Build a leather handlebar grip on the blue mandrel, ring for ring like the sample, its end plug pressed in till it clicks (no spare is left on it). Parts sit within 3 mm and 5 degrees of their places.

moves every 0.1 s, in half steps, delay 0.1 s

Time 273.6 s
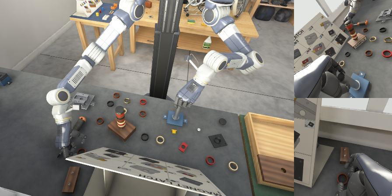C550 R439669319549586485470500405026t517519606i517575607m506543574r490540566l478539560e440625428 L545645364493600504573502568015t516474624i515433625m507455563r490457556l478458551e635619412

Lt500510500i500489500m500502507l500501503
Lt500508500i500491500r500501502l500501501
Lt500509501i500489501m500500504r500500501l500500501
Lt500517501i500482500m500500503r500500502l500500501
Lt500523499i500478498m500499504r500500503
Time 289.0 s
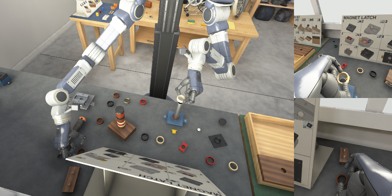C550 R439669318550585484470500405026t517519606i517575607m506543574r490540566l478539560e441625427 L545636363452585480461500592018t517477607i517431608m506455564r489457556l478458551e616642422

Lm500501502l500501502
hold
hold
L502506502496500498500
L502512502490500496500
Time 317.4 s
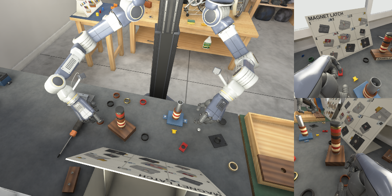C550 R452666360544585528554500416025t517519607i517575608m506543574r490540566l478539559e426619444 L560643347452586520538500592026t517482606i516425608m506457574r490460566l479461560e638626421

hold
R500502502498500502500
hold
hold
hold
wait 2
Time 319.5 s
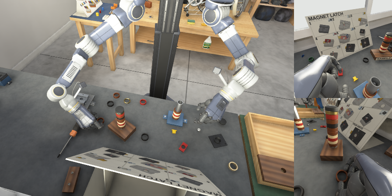C550 R452676358543586528554500416019t517522607i517568608m506543574r490540566l478539559e430621439 L560643348452586520538500592026t517482606i516425608m506457574r490460566l479461560e638626421

Rt501505499i501496499
Ri501495499m500500497r500500497l501501497
Rt500504499m500500497r500500497l501501498
Rt500505498i501494498m500500497l500501498
R502494502m500500497r500500497l500500498
R502486504
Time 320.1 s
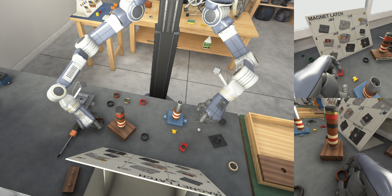C550 R452676358543586528554500416018t517523607i517569608m506543569r490540561l479540555e430621439 L560643348452586520538500592026t517482606i516425608m506457574r490460566l479461560e638626421

R502470508m500500497r500501497l500501498
R506456516
R521450538e479496542
R535452563m500501498r500501498l500501498e480504568
R548460581e488516580
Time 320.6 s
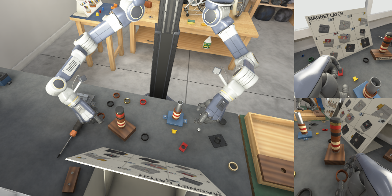C550 R454667362543586528554500416018t517523607i517569608m506543565r490541558l479541552e427620445 L560643347452586520538500592026t517482606i516425608m506457574r490460566l479461560e638626421

R556470585e496520580
R572470570m500501499r499501499e503518562
R583466550e505512536
R593464524e504506506
R598462504e501500478
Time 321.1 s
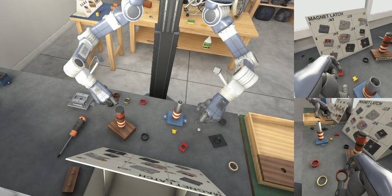C550 R471658381543586527554500416018t517523607i517569608m506545563r490542556l478542551e426625464 L560643348452586520538500592026t517482606i516425608m506457574r490460566l479461560e638626421

R600462488e499494454
R598464480e501490440
R595462476e504486430
R595462474e510482424
R597464474e516480420
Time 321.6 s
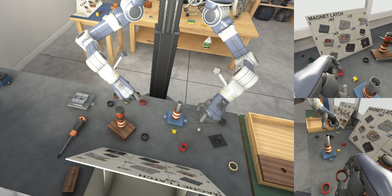C550 R498647378543586528554500416019t517523607i517569608m506545563r490542556l478542551e426623452 L560643347452586520538500592026t517482606i516425608m506457574r490460566l479461560e638626421

R597464476e522478417
R595462476e526474415
R595464474e534472415
R595466474e542472417
R591470476e550474423
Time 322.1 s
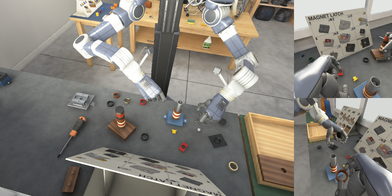C550 R525638370543586528554500416019t517523607i517569608m506545563r490542556l478542551e433615428 L560643348452586520538500592026t517482606i516425608m506457574r490460566l479461560e638626421

R582482478e549480437
R568496482e543488453
R542512491e529502475
R518522498e514510494
R504516500
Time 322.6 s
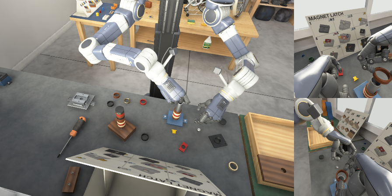C550 R545635364543586528554501416019t517523607i517569608m506545563r490542556l478542551e444611413 L560643347452586520538500592026t517482606i516425608m506457574r490460566l479461560e638626421

R500506502
hold
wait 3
R498498502
hold
R498498502
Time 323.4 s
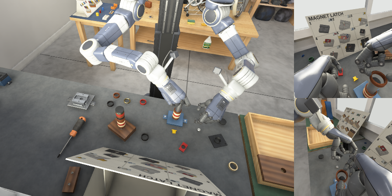C550 R546637364543586528554500416019t517523607i517569608m506545563r490542556l478542551e445612413 L560643348452586520538500592026t517482606i516425608m506457574r490460566l479461560e638626421

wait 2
R498506504498500504500
R496512504496500506500
R498514504496500504500
R500516502498500502500
R500516502
